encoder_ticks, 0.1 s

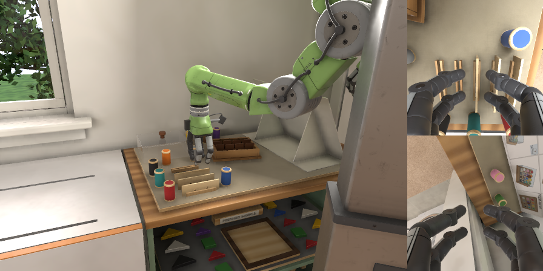R joints -9 37 37 23 159 99 54, 709 -53 251, 22 20 -96, -27 95 14, 24, tips 18 -20 147, 18 20 147, -18 20 147, -18 -20 147. L joints 61 -30 53 72 141 117 116, 238 480 92, 1 -1 -100, -80 -60 0, 28, tips 19 22 147, 18 -22 146, -18 -22 147, -18 22 147. Torso joints 832. Base. Camera -588 233 494, 90 26 -35, 28 -96 1
1942,2468,2468,2310,3857,3174,2667,24,18,-20,147,18,20,147,-18,20,147,-18,-20,147,2747,1712,2646,2872,3653,3385,3366,28,19,22,147,18,-22,146,-18,-22,147,-18,22,147,832,0,0,2048

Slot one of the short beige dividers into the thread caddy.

1941,2469,2467,2310,3857,3173,2667,23,18,-20,146,18,20,147,-18,20,147,-18,-20,147,2762,1710,2639,2875,3656,3371,3363,28,19,22,146,18,-22,146,-18,-22,147,-18,21,146,832,0,0,2048
